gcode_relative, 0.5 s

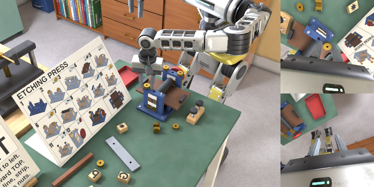R 335 -176 1122, 0 1 -100, -1 -100 -1, 48. L 498 79 972, 1 0 -100, 62 -78 0, 32. Base. Camera 1111 743 1761, -48 -55 -68, -75 66 0

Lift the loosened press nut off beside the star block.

T2 G91 G1 X0.3 Y0.1 Z-0.5 A0.1 B0.1 C11.1 S0.4
